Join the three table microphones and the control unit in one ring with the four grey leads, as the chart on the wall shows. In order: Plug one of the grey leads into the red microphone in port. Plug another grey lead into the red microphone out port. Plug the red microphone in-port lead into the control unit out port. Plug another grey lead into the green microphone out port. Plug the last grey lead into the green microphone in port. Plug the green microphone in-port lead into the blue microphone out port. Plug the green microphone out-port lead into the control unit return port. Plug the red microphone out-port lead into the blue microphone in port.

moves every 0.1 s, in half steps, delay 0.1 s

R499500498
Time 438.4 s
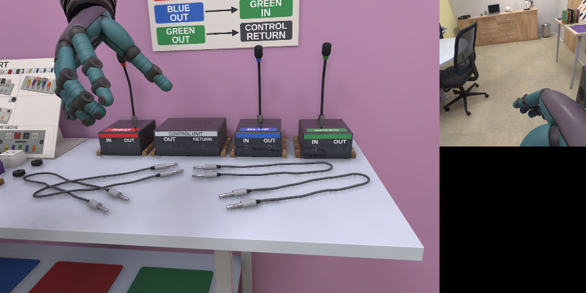C518 R476512356563572471460499408096t515488623i521606624m504606625r487607622l472604602e428404356

Rm500498500
Ri498500500m500481499r500489501l500498501
Ri496500500m500456485r500458494l502476507
Ri495500500m502444462r502436467l506446496
Rm502457456r503448447l507438468
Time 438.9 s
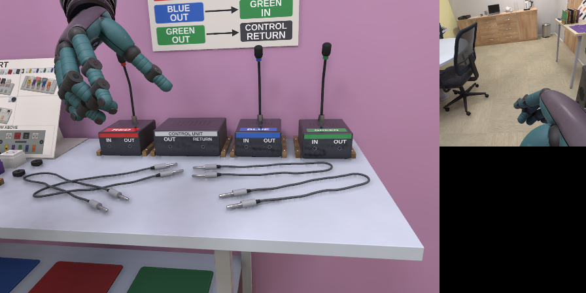C518 R476512356563572471460498408087t515488623i518605624m504574618r487579621l473591608e428405356

Ri498500500m502481467r502476454l504461454
Rr501496475l502487462
Rm500499493r500500493l500501484
Rt500501500i499499500m500500496r500500496l501500495
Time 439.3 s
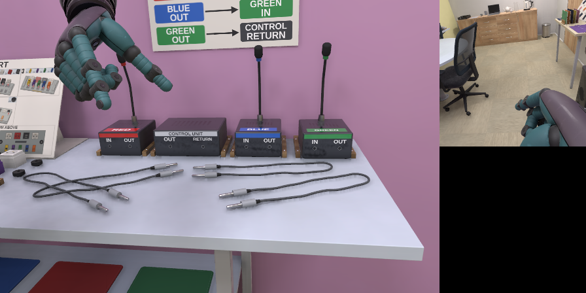C518 R476512356563572471460498408072t515488623i516605624m506544578r490540569l478539563e428405356

R497502505504496502500t500511501i499489501r500500498l501500497
R494508518509490505500t500512501
R491518536516480507500t500514499i500485496l500500499
R487528554522472511500t500512494i500487489
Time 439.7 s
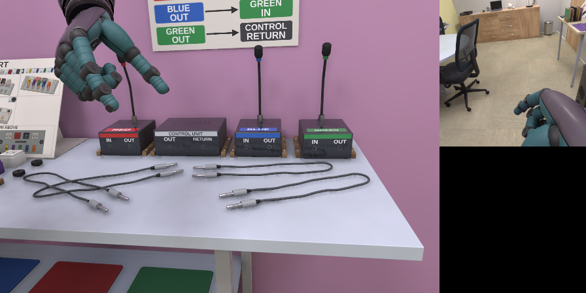C518 R475513358563574475463501407056t515498624i515595625m506544575r490540566l479539560e427404356

R484538575525462515500t500513486i501486483
R480546596529454520500t500511484i501489486
R478552613528452521500t501510488i502490493
R479556623525452521500t501512494i501490499
